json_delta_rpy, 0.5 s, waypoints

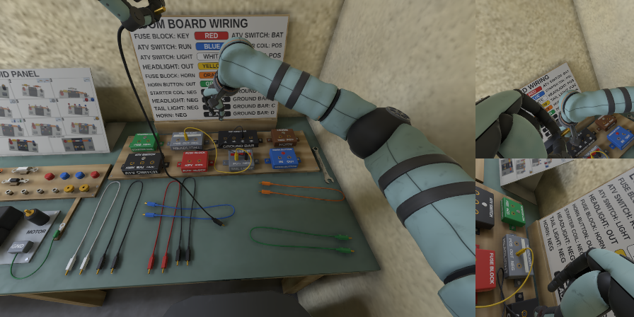R 595 32 213, 7 -8 -99, 76 65 0, 12, tips 13 22 104, 13 57 105, 5 37 63. L 355 66 493, 9 -41 -91, -98 13 -16, 1, tips 14 -27 90, 16 -45 92, 5 -38 52. Base. Head -3 43. Camera 122 -3 544, 67 -4 -74, -5 -100 1

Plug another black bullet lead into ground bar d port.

{"right": {"position": {"x": 0.2, "y": -0.3, "z": 0.0}, "thumb": {"thumb_x": -0.5, "thumb_y": 0.1, "thumb_z": -0.1}, "index": {"index_x": -0.1, "index_y": 0.1, "index_z": 0.0}, "middle": {"middle_x": -0.1, "middle_y": 0.0, "middle_z": -0.1}}, "left": {"position": {"x": 0.8, "y": 17.2, "z": 72.1}, "rotation": {"roll": -3.7, "pitch": -1.1, "yaw": -0.1}, "grip": 0.00, "thumb": {"thumb_x": 3.0, "thumb_y": -19.0, "thumb_z": -10.0}, "index": {"index_x": 3.9, "index_y": 19.1, "index_z": -15.2}, "middle": {"middle_x": 0.0, "middle_y": 0.0, "middle_z": -0.1}}, "base": {"forward": -0.1, "left": -0.2, "turn_left": 0.0}}
